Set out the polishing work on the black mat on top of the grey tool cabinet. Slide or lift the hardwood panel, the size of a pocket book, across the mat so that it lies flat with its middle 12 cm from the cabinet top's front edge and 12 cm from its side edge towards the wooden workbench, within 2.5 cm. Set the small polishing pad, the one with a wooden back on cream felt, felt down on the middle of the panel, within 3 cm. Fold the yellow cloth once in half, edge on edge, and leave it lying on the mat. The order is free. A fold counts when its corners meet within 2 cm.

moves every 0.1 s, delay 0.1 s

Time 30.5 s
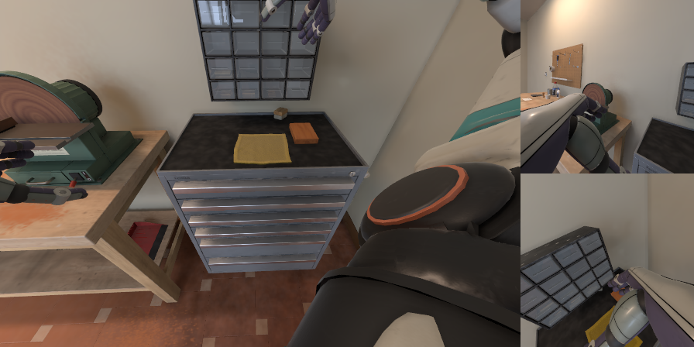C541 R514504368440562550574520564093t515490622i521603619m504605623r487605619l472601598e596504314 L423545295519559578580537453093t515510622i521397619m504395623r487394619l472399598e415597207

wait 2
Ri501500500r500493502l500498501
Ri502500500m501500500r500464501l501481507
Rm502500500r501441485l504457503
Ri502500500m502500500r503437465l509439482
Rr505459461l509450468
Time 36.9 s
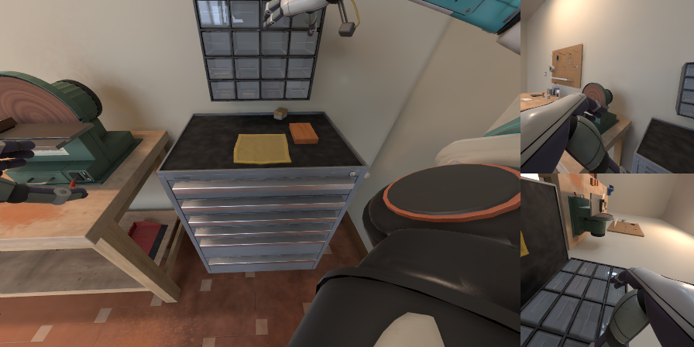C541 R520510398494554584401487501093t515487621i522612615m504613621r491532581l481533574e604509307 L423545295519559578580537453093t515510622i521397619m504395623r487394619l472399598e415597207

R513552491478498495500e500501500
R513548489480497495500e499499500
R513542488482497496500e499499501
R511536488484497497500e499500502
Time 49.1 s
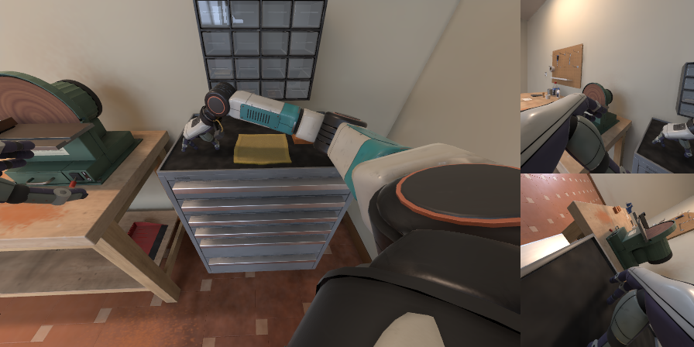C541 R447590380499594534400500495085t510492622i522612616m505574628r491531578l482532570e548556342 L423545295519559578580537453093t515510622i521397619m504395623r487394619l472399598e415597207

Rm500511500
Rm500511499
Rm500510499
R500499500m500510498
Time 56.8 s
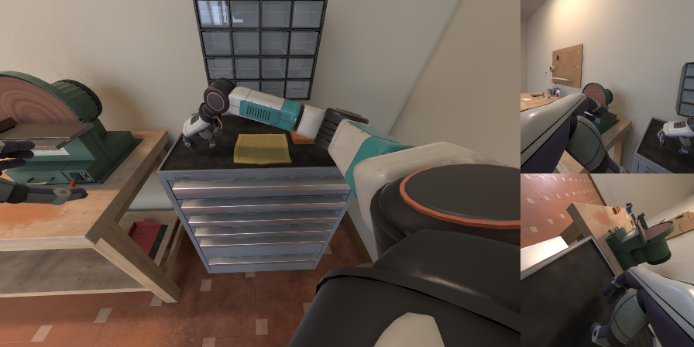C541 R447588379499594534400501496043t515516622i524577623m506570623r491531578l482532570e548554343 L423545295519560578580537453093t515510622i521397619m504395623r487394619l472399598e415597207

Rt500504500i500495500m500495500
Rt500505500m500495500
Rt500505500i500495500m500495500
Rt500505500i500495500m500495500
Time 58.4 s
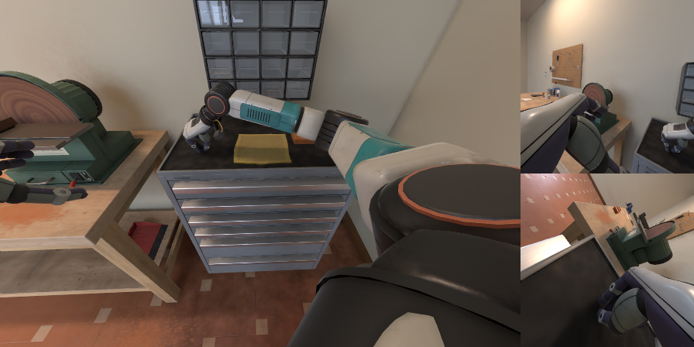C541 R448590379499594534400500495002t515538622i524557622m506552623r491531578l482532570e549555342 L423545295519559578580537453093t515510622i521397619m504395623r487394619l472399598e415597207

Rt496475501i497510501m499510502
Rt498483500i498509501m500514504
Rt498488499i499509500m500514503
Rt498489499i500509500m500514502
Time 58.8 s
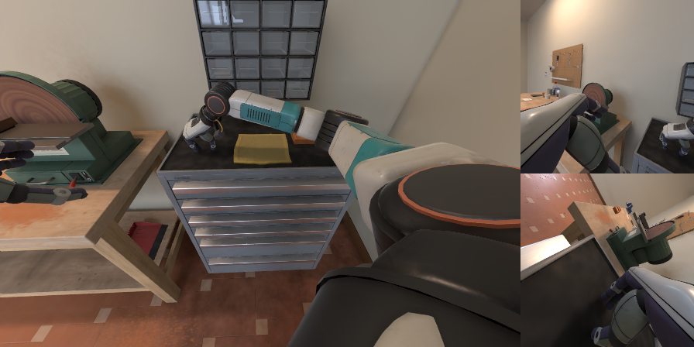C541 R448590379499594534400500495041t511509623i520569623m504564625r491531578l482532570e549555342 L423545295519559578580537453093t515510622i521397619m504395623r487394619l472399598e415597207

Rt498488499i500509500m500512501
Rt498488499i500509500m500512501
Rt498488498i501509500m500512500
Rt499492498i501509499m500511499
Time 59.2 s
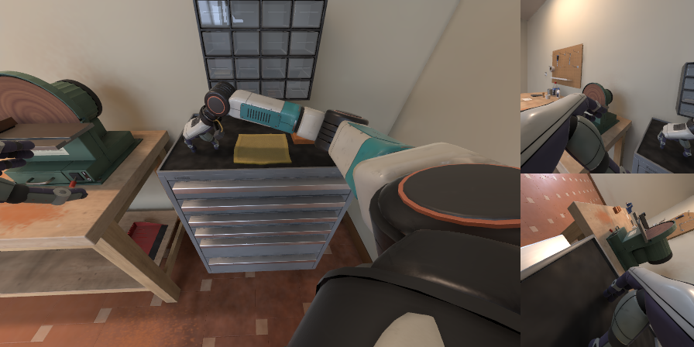C541 R448590379499594534400500495068t508496622i520579624m505580628r491531578l482532570e549555342 L423545295519559578580537453093t515510622i521397619m504395623r487394619l472399598e415597207

Ri501509499m500510499
Ri500509498m500510498
R500498500i500509498m500511498
R500491500i500509498m500510498
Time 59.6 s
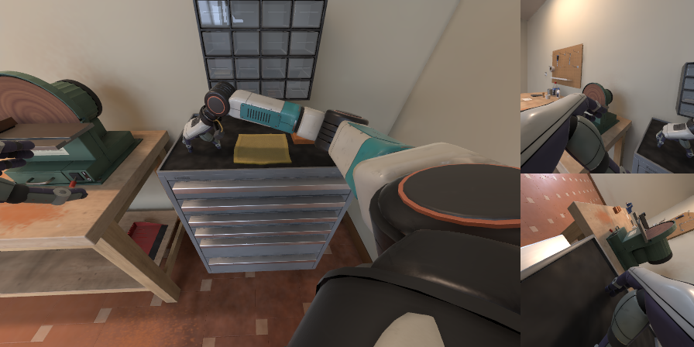C541 R447590379499594534400500495087t507488621i521589623m505591627r491531578l482532570e549555342 L423545295519559578580537453093t515510622i521397619m504395623r487394619l472399598e415597207

R502482500i500509498m500511497
R511475503i501509497m500510497
R523473506i501509497m500510497
R536480509i501508497m500507497
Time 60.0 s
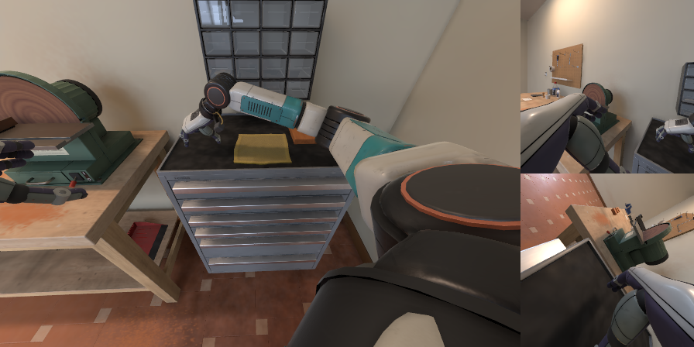C541 R450583380499594534400500495093t507488620i521601620m504606624r491531578l482532570e550552343 L423545295519559578580537453093t515510622i521397619m504395623r487394619l472399598e416597207

R545491512i500508497
R549497513
R550498513500499500500
R549497513
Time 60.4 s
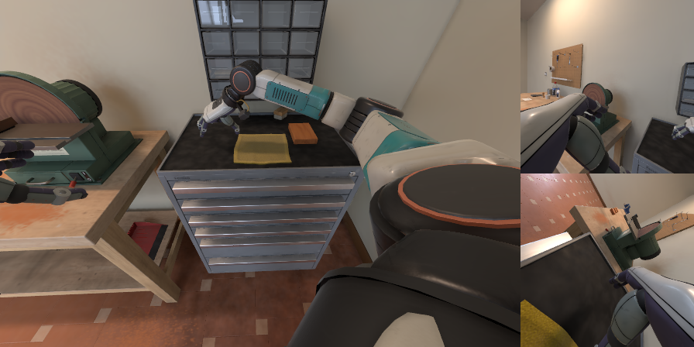C541 R468577385499594534400500495093t507488620i522611616m504613621r491531578l482532570e565547340 L423545295519559578580537453093t515510622i521397619m504395623r487394619l472399598e415597207

R549498513
R549498513
R549497513
R550497513
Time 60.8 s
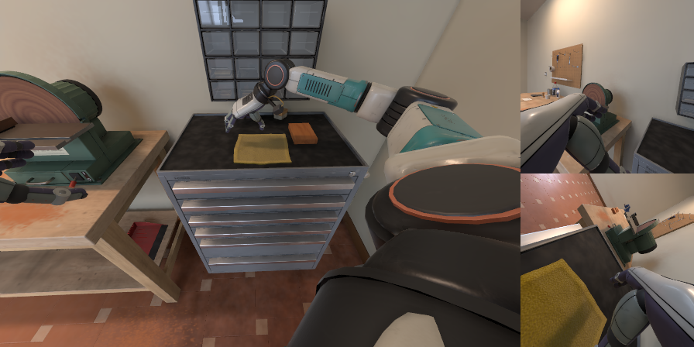C541 R490577391498594535400500494093t507488620i522612616m504613621r491531578l482532570e581539333 L423545295519559578580537453093t515510622i521397619m504395623r487394619l472399598e415597207

R550498513
R549498513
R549498513
R549497513e514489487
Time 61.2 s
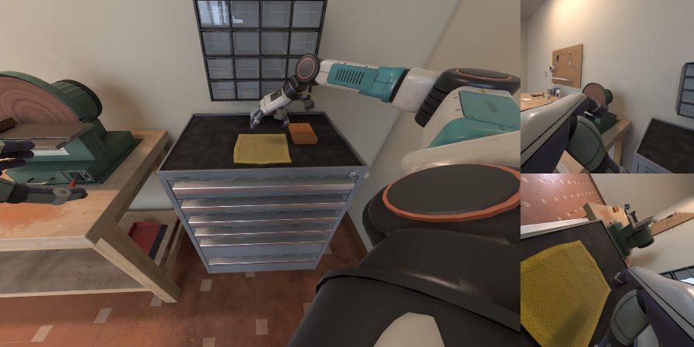C541 R511576397498594535400500494093t507488620i522612616m504613621r491531578l482532570e591530326 L423545295519559578580537453093t515510622i521397619m504395623r487394619l472399598e415597207

R549497513
R547497512500499500500
R543499511
R533499509
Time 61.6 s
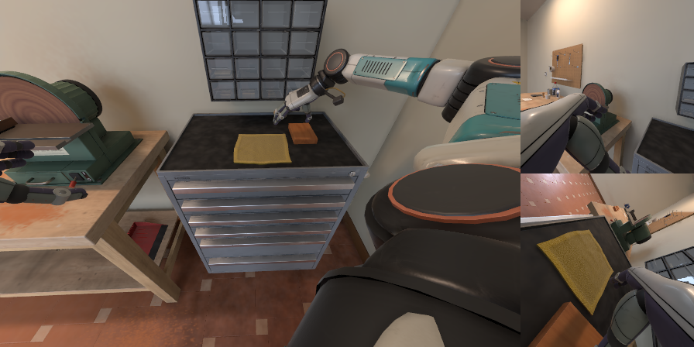C541 R533574403497594534400500494093t507488620i522612616m504613621r491531578l482532570e597525321 L423545295519559578580537453093t515510622i521397619m504395623r487394619l472399598e415597207

R524499506
R513499503
hold
hold
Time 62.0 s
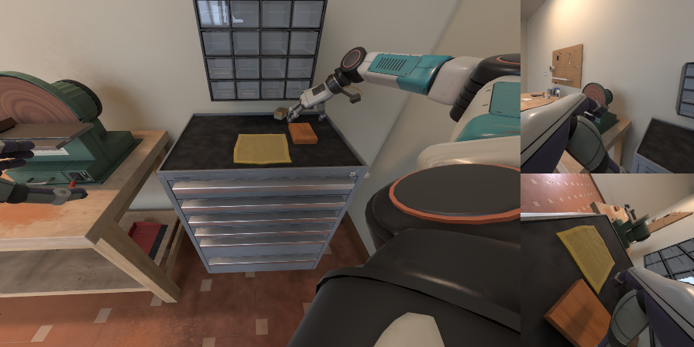C541 R544574406497594534400500493093t507488620i522612616m504613621r491531578l482532570e598525320 L423545295519559578580537453093t515510622i521397619m504395623r487394619l472399598e415597207

hold
hold
hold
R499506501
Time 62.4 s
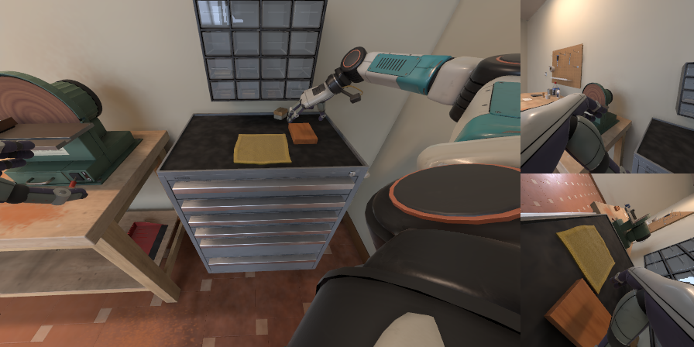C541 R544574406498594534400500494093t507488620i522612616m504613621r491531578l482532570e598525320 L423545295519559578580537453093t515510622i521397619m504395623r487394619l472399598e415597207

R499514503
R499520506
R499522507
R499522507
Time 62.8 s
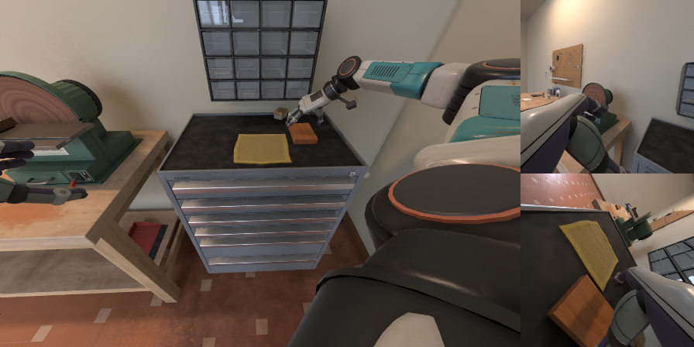C541 R543581408498594534400500494093t507488620i522612616m504613621r491531578l482532570e596526321 L423545295519559578580537453093t515510622i521397619m504395623r487394619l472399598e415597207

R500520506
R500515505
R500511504
R500506502
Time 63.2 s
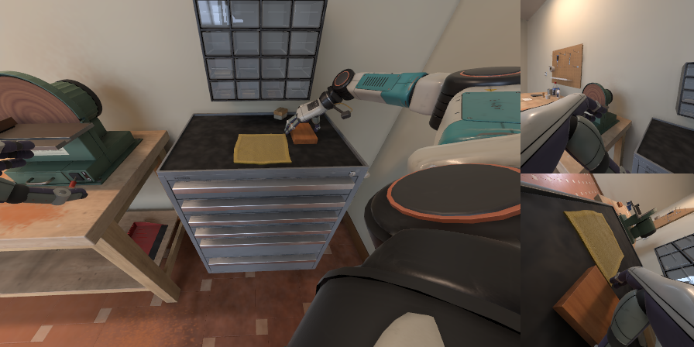C541 R543589411498594534400500494093t507488620i522612616m504613621r491531578l482532570e594530324 L423545295519560578580537453093t515510622i521397619m504395623r487394619l472399598e415597207

hold
hold
hold
Rt508507501i502489504m502489502
Rt508508501i502487505m502487502
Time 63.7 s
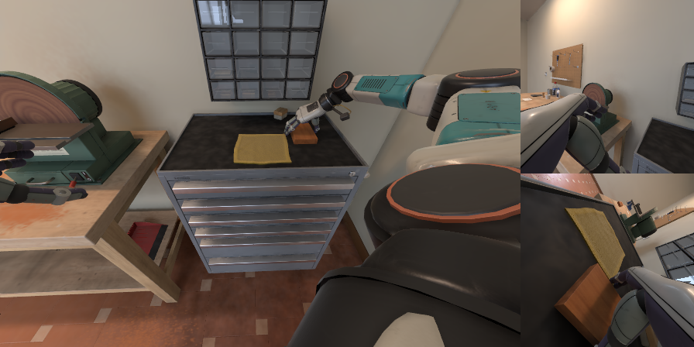C541 R543590411498594534400500494093t507488620i522612616m504613621r491531578l482532570e593530325 L423545295519559578580537453093t515510622i521397619m504395623r487394619l472399598e415597207

Rt506508501
Rt502507501m500493501
Rt501501500i500502499m500494500
Rt501501500m500495500
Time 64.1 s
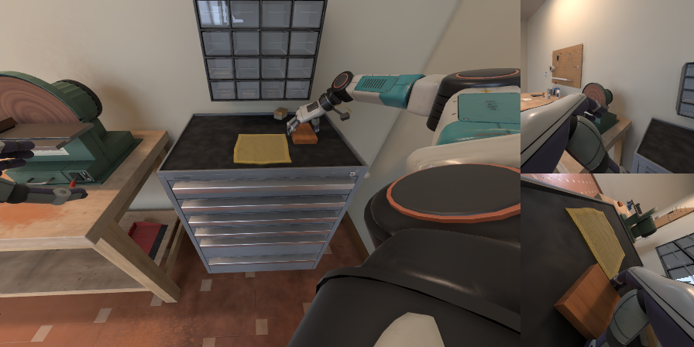C541 R543590411498594534400500494090t514495622i524602620m506599623r491531578l482532570e593530325 L423545295519559578580537453093t515510622i521397619m504395623r487394619l472399598e415597207

Ri500501500m500495500
Rt501509501i500497501m500497500
Rt501523501i499490503m500490500r500499496l501500498
Rt502536499i499484504m500483500l502499496
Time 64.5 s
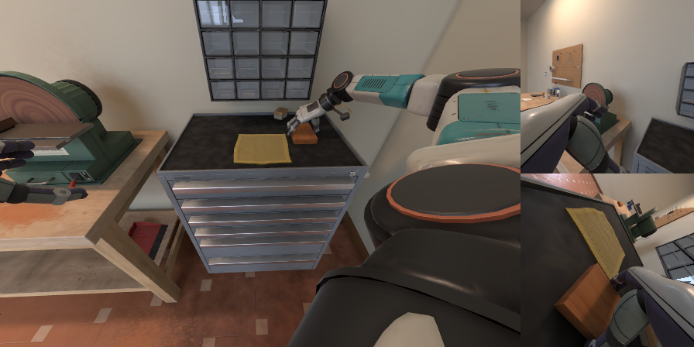C541 R543590411498594534400500494090t515495622i524603619m506597623r491531578l482532570e593530325 L423545295519560578580537453093t515510622i521397619m504395623r487394619l472399598e415597207

R499498499t502539497i499483504m500480499r500499496
R499490498i499483504m500480499r500499496l502499496
R498481496t502539496r500499496l501499496
R499484496500500500500r500499496
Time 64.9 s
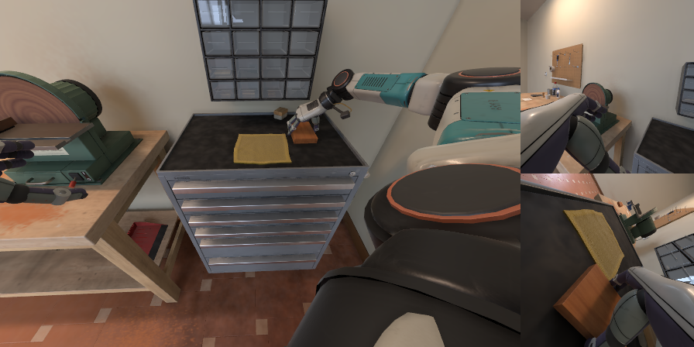C541 R543589411498594534400500493086t514497622i524601620m506596623r492530574l483531566e593530324 L423545295519560578580537453093t515510622i521397619m504395623r487394619l472399598e415597207

R500493498i499487503m499480499r500499496l501500496
Rr500499496l501500496
hold
R499498499r500499496l500500497
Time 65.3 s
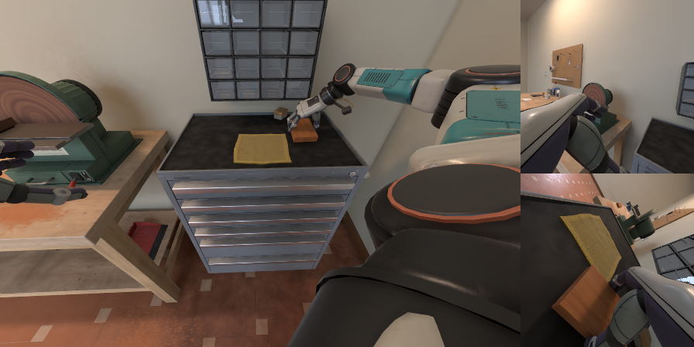C541 R543585410498594534400500493085t515498623i523599620m506597623r492529569l483530560e594529323 L423545295519560578580537453093t515510622i521397619m504395623r487394619l472399598e415597207

R491495496
R481491493i500487503m500479499r500500496
R469490489
R459490486
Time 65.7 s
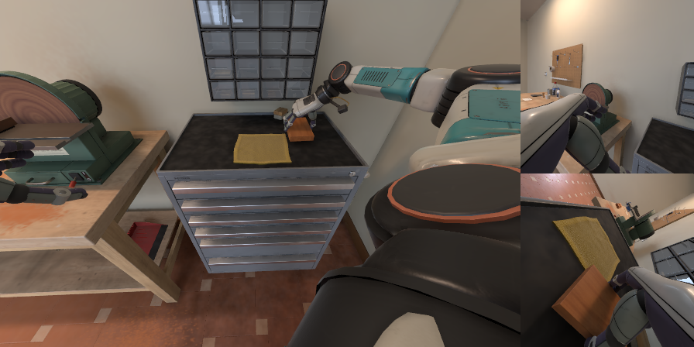C541 R537583408498594534400500494085t515498623i523599620m506597623r492528566l483530557e594529323 L423545295519560578580537453093t515510622i521397619m504395623r487394619l472399598e415597207

R452494485
R450498484t501538496r500500497l501501500
R449500483
R449499483
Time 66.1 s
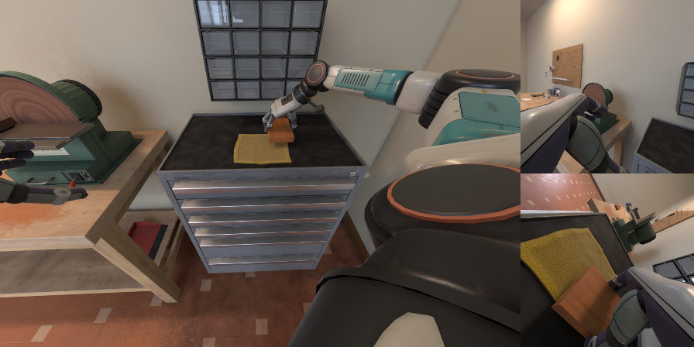C541 R516581401498594534400500494085t515498623i524599620m507597623r492528565l483531557e591531326 L423545295519560578580537453093t515510622i521397619m504395623r487394619l472399598e415597207

R449498484500501501500
R450499484
R450499484
R450499483
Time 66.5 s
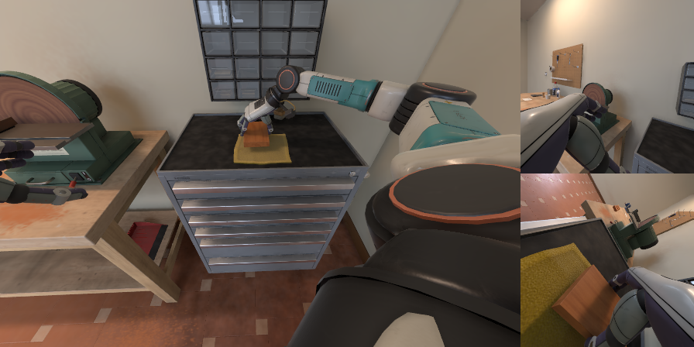C541 R496581395498594534400500495085t515498623i524599620m507597623r492528564l483531556e583537332 L423545295518560578580537453093t515510622i521397619m504395623r487394619l472399598e415597207

R449499483
R449498484e466513515
R450499484
R450499483
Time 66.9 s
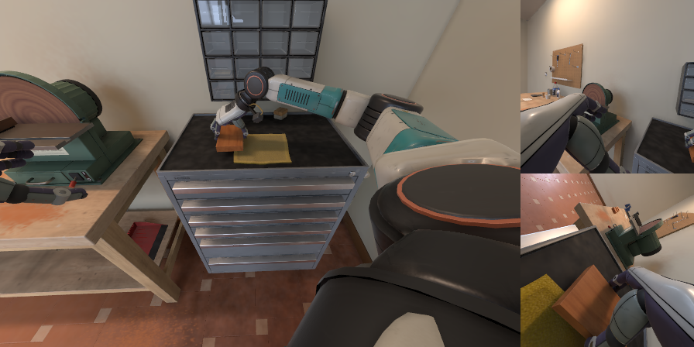C541 R473581388498594534400500495085t515498623i524599620m507597623r492528564l483531556e570545338 L423545295518560578580537453093t515510622i521397619m504395623r487394619l472399598e415597207

R451501483
R454503485
R468510490
R485518494500501500500
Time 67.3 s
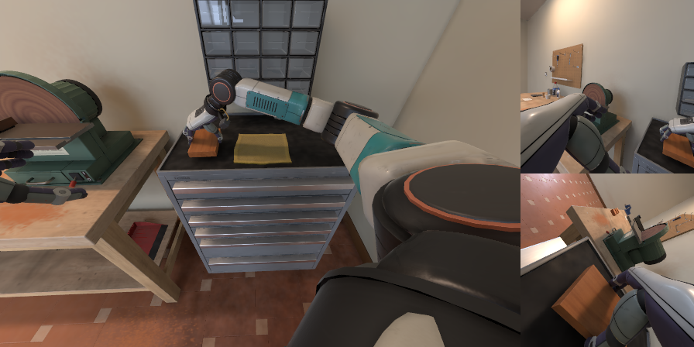C541 R450583380498594534400500495085t515498623i524599620m507597623r492528564l483531556e552550343 L423545295518560578580537453093t515510622i521397619m504395623r487394619l472399598e416597207

R496517497i500488503
R500511499
R501505500
hold
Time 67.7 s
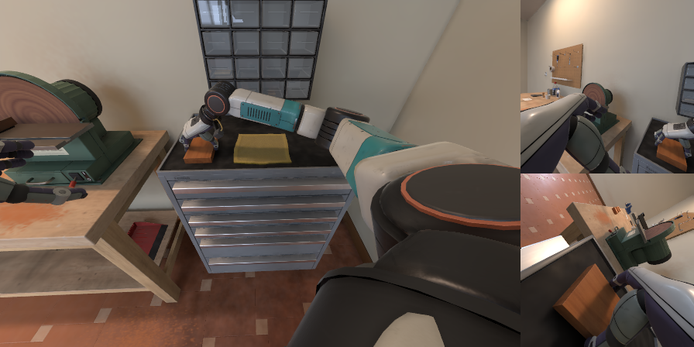C541 R447589379498594534400499496085t515498623i524600620m507597623r492528564l483531556e549553343 L423545295519559578580537453093t515510622i521397619m504395623r487394619l472399598e415597207

hold
R500499500500500500500
hold
hold
hold
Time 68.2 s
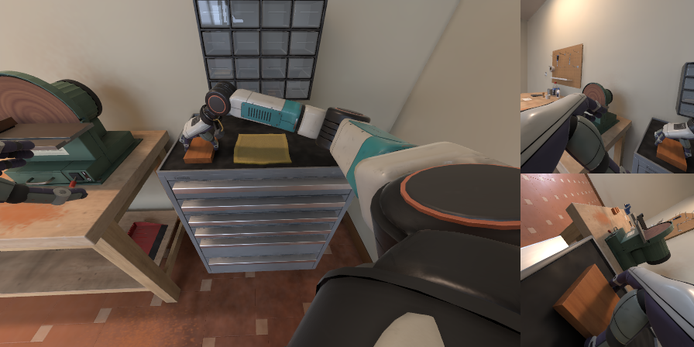C541 R447589379497594533400499496085t515498623i524600620m507597623r492528564l483531556e549553343 L423545295519559578580537453093t515510622i521397619m504395623r487394619l472399598e415597207

hold
R500500500t500526499i500493502m499486500r500500499
Rt500506500i500498500m500497500r500500499l500500501
Rt500499500i500501500m500501500r499500500l499500500
Rr499500500l500500499
Rt500499500m500501500r500500499l501500500
Ri500501500m500501500r501500500l501500500
Rt500500501i500503499m500503500
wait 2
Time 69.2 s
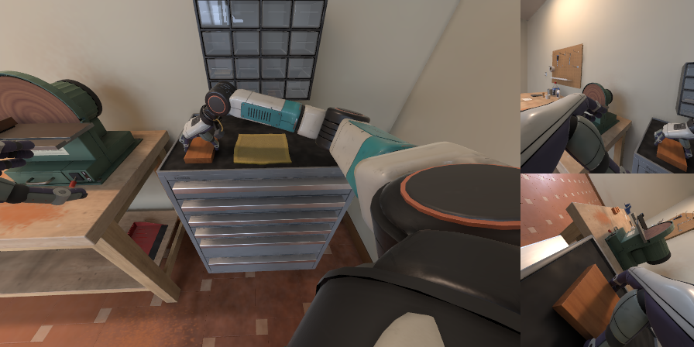C541 R447589380498594534400499496091t515494622i524602620m507599623r493528564l483531556e549553343 L423545295519559578580537453093t515510622i521397619m504395623r487394619l472399598e415597207

hold
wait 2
R501497499
R501489497500500499500m500501500r499500501l500500502
R504481497500501500500t500498499m500504500r499500505l500499505
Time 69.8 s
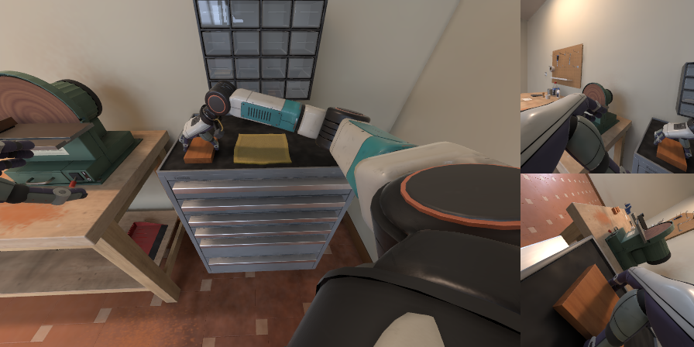C541 R447588379498594534400499496093t515495623i524604619m507601623r493528564l483531556e549553343 L423545295519559578580537453093t515510622i521397619m504395623r487394619l472399598e415597207

R514477499499505504500t500497499r499502509l500500506
R525479503498509507500t500496499m499503500r499501506l499501510
R532488506496512510500r500501504l500501506
R535496507496513511500r500502504l499501505
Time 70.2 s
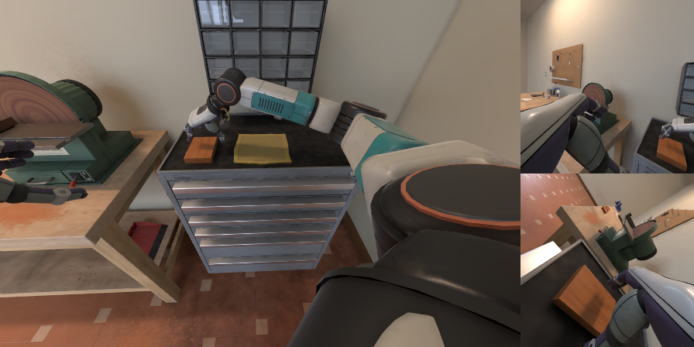C541 R453580380495594533400494503093t515492622i524604619m507605623r492529572l483531562e556550342 L423545295519559578580537453093t515510622i521397619m504395623r487394619l472399598e415597207

R537500508496514511500r500501503
R538500509496514511500r500501503l500501502
R538500509496514511500r499501503l500501504
R537500508496514512500
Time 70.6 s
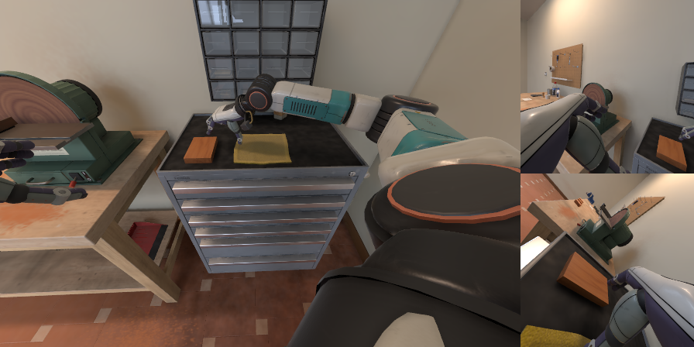C541 R471579384484595529407476527093t515491622i524604619m506605623r492531576l482532567e575544336 L423545295519559578580537453093t515510622i521397619m504395623r487394619l472399598e415597207

R536500508496514512500
R537501508495514511500
R537501508495514511500
R537500508496514511500
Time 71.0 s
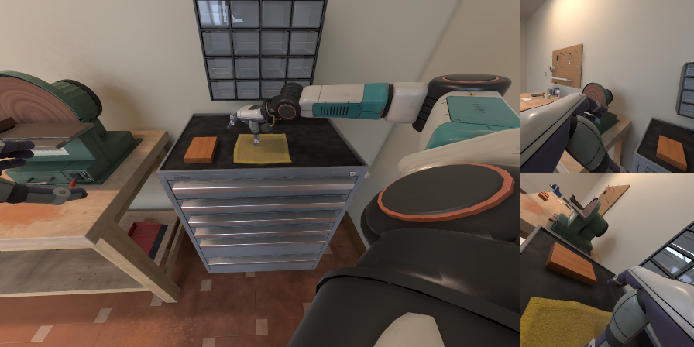C541 R487580387474593527421463548093t515491622i524604619m506605623r491532579l482532570e590533327 L423545295519559578580537453093t515510622i521397619m504395623r487394619l472399598e415597207

R537500508496514511500
R536500508496514511500
R536500507495514511500
R537500507495514512500
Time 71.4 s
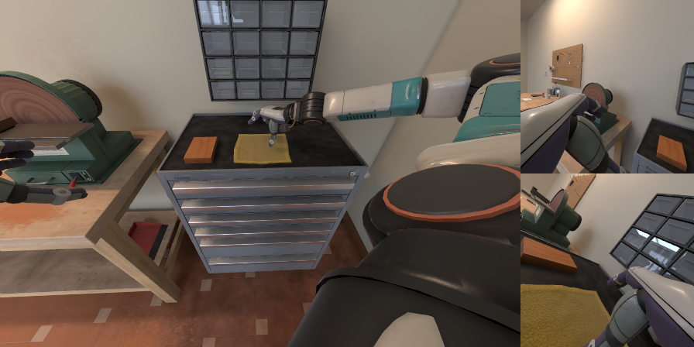C541 R503580391464589528440455566093t515491622i524604619m506605623r491532579l482532570e598524319 L423545295519559578580537453093t515510622i521397619m504395623r487394619l472399598e415597207

R537501508496515512500
R536501508496515511500
R536501508496514511500
R537502508496514511500
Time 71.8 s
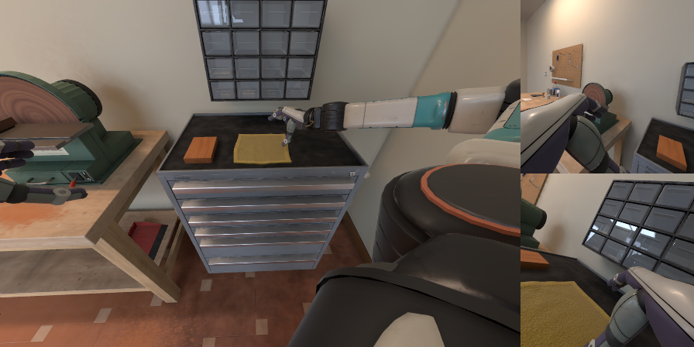C541 R519580395455584531464451580093t515491622i524604619m506605623r491532579l482532570e606528309 L423545295519560578580537453093t515510622i521397619m504395623r487394619l472399598e415597207

R535502508496514511500
R533501510496514511500
R529501513496514511500
R525502516496515511500
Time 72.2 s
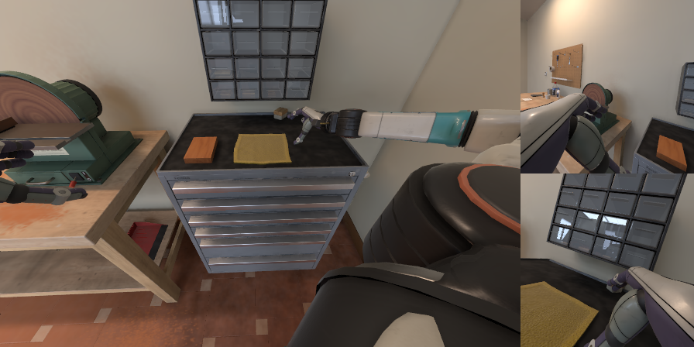C541 R532580399449578536488452587093t515491622i524604619m506605623r491532579l482532570e612535301 L423545295519560578580537453093t515510622i521397619m504395623r487394619l472399598e415597207

R520503520496515511500
R515504523496514511500
R511504526496514511500
R507504529496514511500
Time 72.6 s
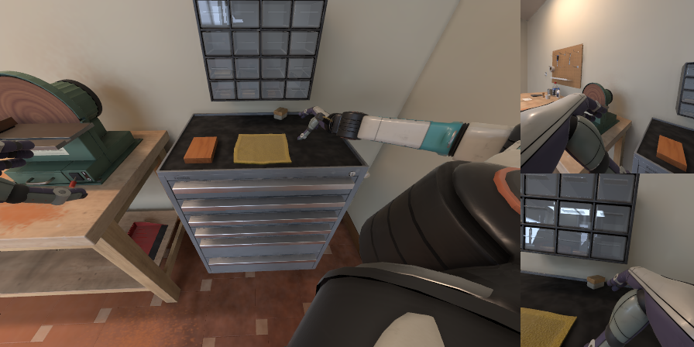C541 R542582409444570544519459589093t515491622i524604619m506605623r491532579l482532570e611542301 L423545295519559578580537453093t515510622i521397619m504395623r487394619l472399598e415597207

R503505531496514511500
R500506534496514511500
R499505535496515511500
R499505534496515511500e477489531
